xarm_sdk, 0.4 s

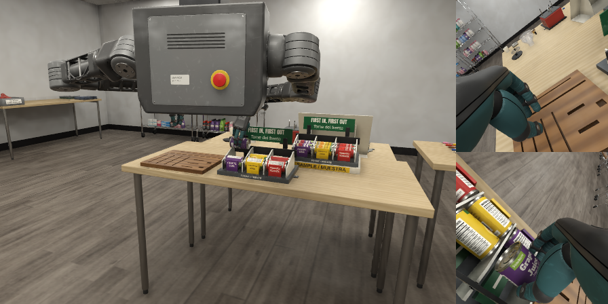R 552 -4 139, 24 18 -95, -96 17 -21, 46, tips 15 15 124, 23 76 125, 5 75 125, -10 43 56. L 519 300 222, 10 -4 -99, -97 20 -10, 16, tips 15 -31 125, 24 -62 126, 6 -62 126, -10 -40 66. Base. Camera -834 -244 431, 95 21 -24, 21 -98 0
right.set_servo_cartesian([552.1, -4.1, 139.1, -167.5, 12.5, -97.3])
right.set_gripper_position(405)
right.move_thumb(15.3, 15.0, 124.5)
right.move_index(23.2, 76.1, 125.5)
right.move_middle(5.1, 75.4, 125.3)
right.move_ring(-10.1, 42.7, 55.9)
left.set_servo_cartesian([519.0, 299.7, 222.0, -174.0, -0.9, -101.6])
left.set_gripper_position(141)
left.move_thumb(14.6, -31.3, 124.8)
left.move_index(24.0, -62.3, 125.8)
left.move_middle(5.9, -62.2, 125.5)
left.move_ring(-9.8, -40.3, 65.7)
base.move(0.0, 0.0, 0.0)

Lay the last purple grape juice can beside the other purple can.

right.set_servo_cartesian([551.3, -3.2, 100.6, -167.6, 12.5, -97.3])
right.set_gripper_position(273)
right.move_thumb(20.1, 63.2, 106.4)
right.move_index(21.1, 50.4, 118.6)
right.move_middle(5.3, 51.1, 116.1)
right.move_ring(-10.0, 42.8, 55.8)
left.set_servo_cartesian([519.1, 300.0, 222.2, -174.0, -0.8, -101.6])
left.move_thumb(14.7, -31.1, 124.8)
left.move_ring(-9.9, -40.7, 65.8)
